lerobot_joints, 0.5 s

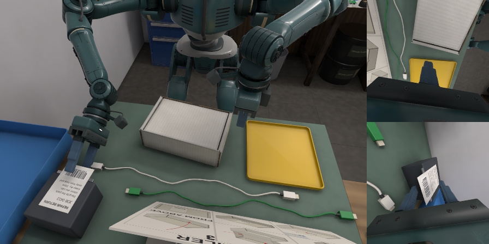R joints 100 32 -122 75 -151 38 6, 740 -243 84, 90 -8 -43, 43 -4 90, 55. L joints 114 20 -115 64 -62 86 -61, 575 145 146, 1 -1 -100, -99 15 -1, 0. Torso joints 294. Base. Camera 994 70 585, -66 -12 -74, -17 99 -1
{"right_j1.pos": 100.2, "right_j2.pos": 32.2, "right_j3.pos": -122.4, "right_j4.pos": 75.1, "right_j5.pos": -151.4, "right_j6.pos": 38.1, "right_j7.pos": 6.0, "right_grip.pos": 50, "left_j1.pos": 114.2, "left_j2.pos": 19.8, "left_j3.pos": -115.0, "left_j4.pos": 63.5, "left_j5.pos": -62.4, "left_j6.pos": 85.7, "left_j7.pos": -61.0, "left_grip.pos": 0, "t1.pos": 293.6, "forward.pos": 0.0, "left.pos": 0.0, "turn_left.pos": 0.0}

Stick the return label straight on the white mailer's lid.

{"right_j1.pos": 100.2, "right_j2.pos": 32.2, "right_j3.pos": -122.4, "right_j4.pos": 75.1, "right_j5.pos": -151.4, "right_j6.pos": 38.0, "right_j7.pos": 5.9, "right_grip.pos": 14, "left_j1.pos": 114.1, "left_j2.pos": 19.8, "left_j3.pos": -115.0, "left_j4.pos": 63.5, "left_j5.pos": -62.4, "left_j6.pos": 85.7, "left_j7.pos": -61.0, "left_grip.pos": 0, "t1.pos": 293.5, "forward.pos": 0.0, "left.pos": 0.0, "turn_left.pos": 0.0}
